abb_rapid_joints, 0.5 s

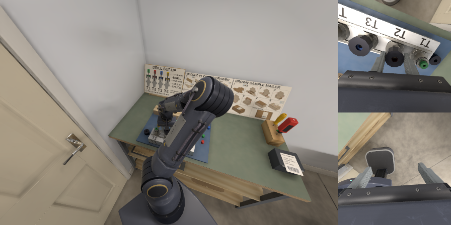R joints 9 4 14 94 -21 85 8, 391 -279 1196, 0 0 -100, 0 -100 0, 110. L joints -26 40 -93 121 43 49 143, 275 433 978, 0 0 -100, -76 65 0, 41. Torso joints 581. Base. Head 54 45. Camera 21 65 1598, 42 57 -71, 80 -59 0
T_ROB_R: MoveAbsJ [8.5,3.7,13.8,93.8,-20.9,84.9,7.6], vmax, fine, tool0;
T_ROB_R: g_MoveTo 110.0;
T_ROB_L: MoveAbsJ [-26.0,40.5,-92.8,120.6,42.8,49.1,143.1], vmax, fine, tool0;
T_ROB_L: g_MoveTo 41.3;
Set_torso [581.5];
Set_base [0.0,0.0,0.0];
Set_head [53.5,44.9];

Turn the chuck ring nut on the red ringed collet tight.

T_ROB_L: MoveAbsJ [-24.9,26.9,-82.5,120.6,22.6,40.8,98.6], vmax, fine, tool0;
T_ROB_L: g_MoveTo 31.4;
Set_head [53.4,44.9];
